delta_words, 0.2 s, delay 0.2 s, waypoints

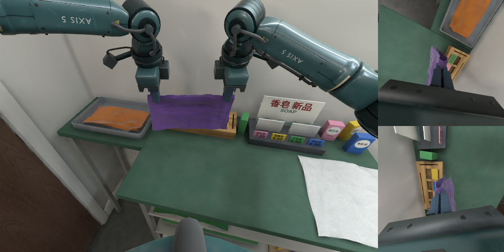R 110 272 431, 2 97 25, 0 25 -97, 3. L -96 274 431, -1 97 24, 1 -24 97, 3. Base. Head 0 42. Camera 479, 0 67 74, 100 0 0

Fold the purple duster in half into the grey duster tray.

R right 0 tipaway 0 close 1 L right 0 open 2 B507506508 E504500
